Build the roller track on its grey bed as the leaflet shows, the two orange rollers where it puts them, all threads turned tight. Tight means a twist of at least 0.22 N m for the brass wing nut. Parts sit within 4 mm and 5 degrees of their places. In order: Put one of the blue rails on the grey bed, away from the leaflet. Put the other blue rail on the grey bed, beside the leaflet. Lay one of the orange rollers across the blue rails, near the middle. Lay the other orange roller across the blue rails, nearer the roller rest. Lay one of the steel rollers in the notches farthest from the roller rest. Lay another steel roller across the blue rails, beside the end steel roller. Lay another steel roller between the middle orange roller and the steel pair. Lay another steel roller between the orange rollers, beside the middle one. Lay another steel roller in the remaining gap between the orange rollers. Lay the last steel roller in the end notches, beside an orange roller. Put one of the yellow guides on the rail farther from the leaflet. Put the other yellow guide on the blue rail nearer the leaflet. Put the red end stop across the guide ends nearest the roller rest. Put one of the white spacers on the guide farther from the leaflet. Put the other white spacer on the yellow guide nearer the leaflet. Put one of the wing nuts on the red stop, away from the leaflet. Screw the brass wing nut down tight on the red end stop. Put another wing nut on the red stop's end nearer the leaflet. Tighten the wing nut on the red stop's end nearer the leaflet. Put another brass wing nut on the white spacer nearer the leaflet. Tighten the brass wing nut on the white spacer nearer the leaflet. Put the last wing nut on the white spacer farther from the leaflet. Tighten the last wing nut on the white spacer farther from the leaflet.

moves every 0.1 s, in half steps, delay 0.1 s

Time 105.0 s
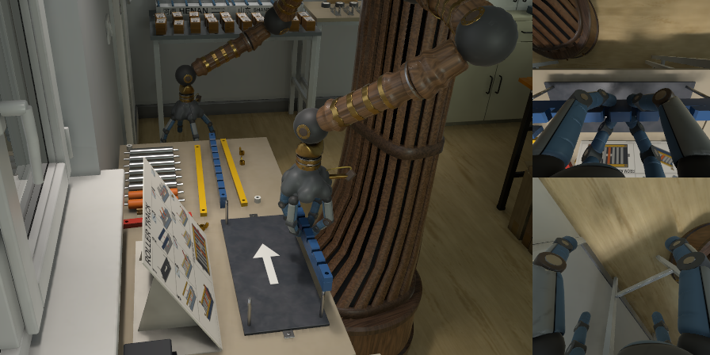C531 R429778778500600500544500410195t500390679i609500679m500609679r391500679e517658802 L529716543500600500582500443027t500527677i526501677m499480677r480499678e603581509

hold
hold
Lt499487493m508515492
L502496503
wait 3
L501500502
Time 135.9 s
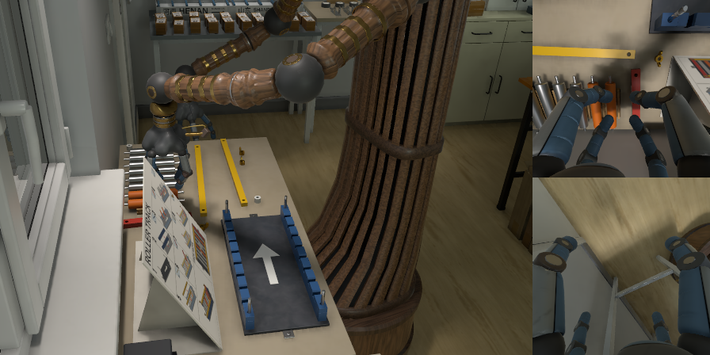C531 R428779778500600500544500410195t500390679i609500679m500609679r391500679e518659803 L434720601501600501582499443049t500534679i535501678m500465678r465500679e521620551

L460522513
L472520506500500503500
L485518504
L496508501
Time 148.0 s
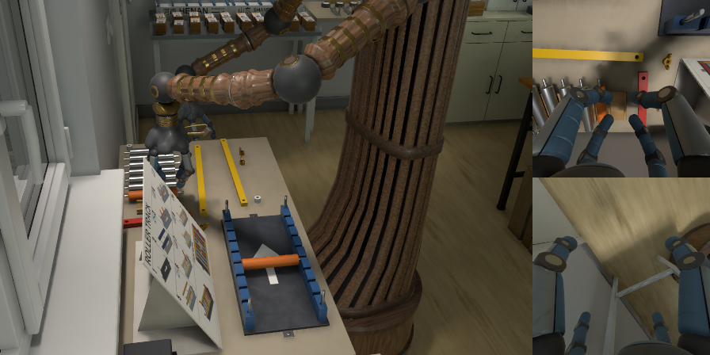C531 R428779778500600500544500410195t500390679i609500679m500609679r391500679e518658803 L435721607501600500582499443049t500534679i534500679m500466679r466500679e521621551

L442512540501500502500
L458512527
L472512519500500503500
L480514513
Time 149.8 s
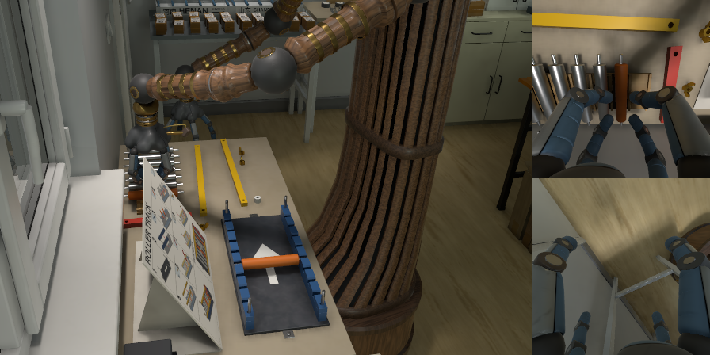C531 R429779778500600500544500410195t500390679i609500679m500609679r391500679e518658803 L421727617500600500582500443049t500534679i534500679m500466679r466500679e509623570

L504528499t500496498i493500497m500508497r507500497
L504538499t500499500i498500500m500502500r501500500e494514522
L504536499t500495498i494500497m500507497r507500497
L503528498t500492497i489500495m500511495r511500495
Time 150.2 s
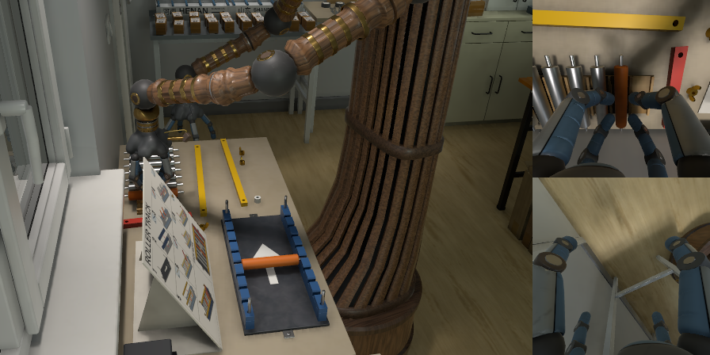C531 R429779778500600500544500410195t500390679i609500679m500609679r391500679e518659803 L421732617500600500582500443042t500532678i530500677m500470678r470500677e509625572

L504522499t500501501i501500501m500499501r499500501
L504518499t500500501i499500500m500501500r500500501
L504518499t500505503i510500505m499490504r491499505
L502512499
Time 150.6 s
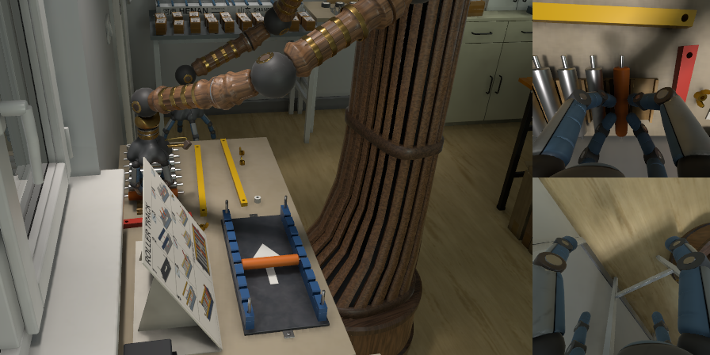C531 R429778778500600500544500410195t500390679i609500679m500609679r391500679e518658803 L421738617500600500582500443037t500530678i527499677m501473677r473501677e509628574

L502504499i508501503m499493503r494499502
Lt500502501m499496502
Li505501501r496499501
Lr497499501
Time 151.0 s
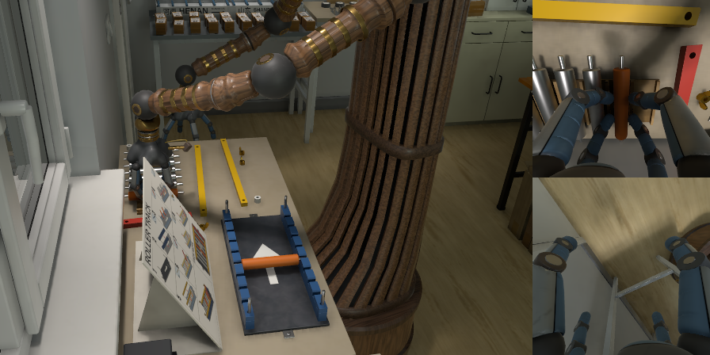C531 R429779778500600500544500410195t500390679i609500679m500609679r391500679e518659803 L421739617500600500582500443044t500531679i532500679m500468679r468500679e509628575

hold
Lt500502501r498499501
hold
Lt500501500i497500500m500504500r503499500
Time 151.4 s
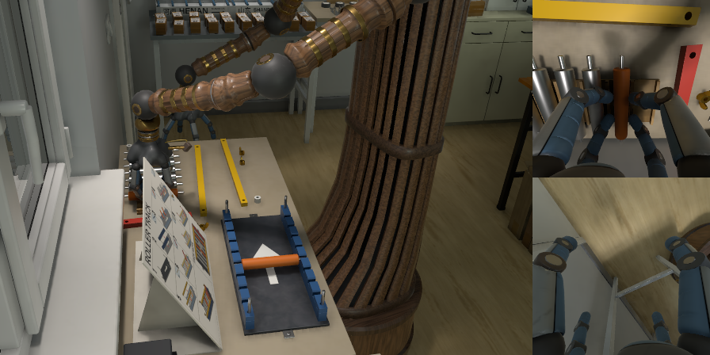C531 R429779778500600500544500410195t500390679i609500679m500609679r391500679e518659803 L421739617500600500582500443044t500532679i534500679m500468679r467500679e509628575

L504504499i495500500m500505500r505500500
Lm500506500r505500500
Li495500500m500502500r501500500
Li498500500m500500499
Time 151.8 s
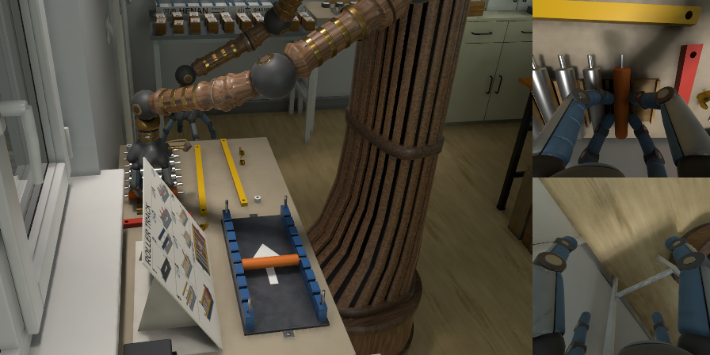C531 R429779778500600500544500410195t500390679i609500679m500609679r391500679e518659803 L421739617499600500582501443042t500533679i531500679m500470679r469500679e509628575

Lt500496498i494500497m500507497r507500497
Lt500491496i488500494m500514494r514500494
Lt500488495i483500491m499519491r520500491
L504504499r518499492
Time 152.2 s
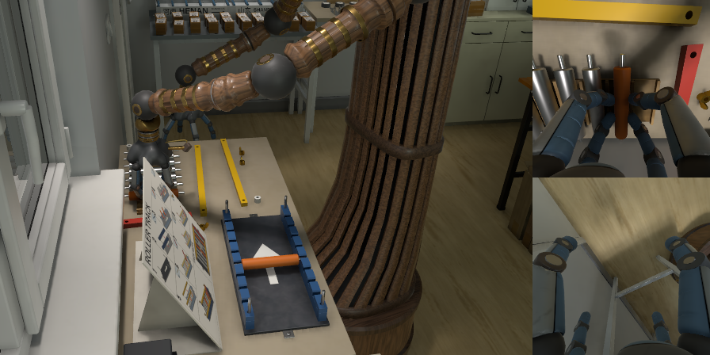C531 R428779778500600500544500410195t500390679i609500679m500609679r391500679e518659803 L421739617500600500582500443036t500530677i526499677m502474678r473502678e509629575

Li487502494r515497493
L504504499i488504495m497515493
Lm496515493r514496494
Li488505495
L504502499
Lr514495493
L504500499
Li489506495m495515493r514494493
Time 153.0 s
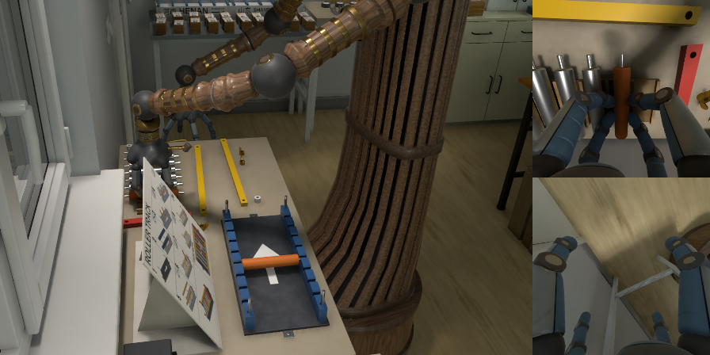C531 R429779778500600500544500410195t500390679i609500679m500609679r391500679e518659803 L421739617500600500582500443035t500529677i525498677m502475678r474502678e509629575

L504498499
L504496499
L504494499i489507494m494515492r514493493
L508488497
L517478489
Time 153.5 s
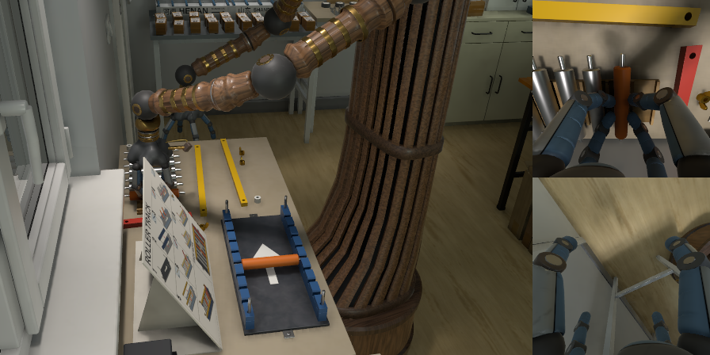C531 R428779778500600500544500410195t500390679i609500679m500609679r391500679e518659803 L421739617500600500582500443035t500529678i525499677m502475678r474502678e509628574

L534468479
L557458466t500490495i489508494m493515492r514492493e532480430
L573454457
L582454449
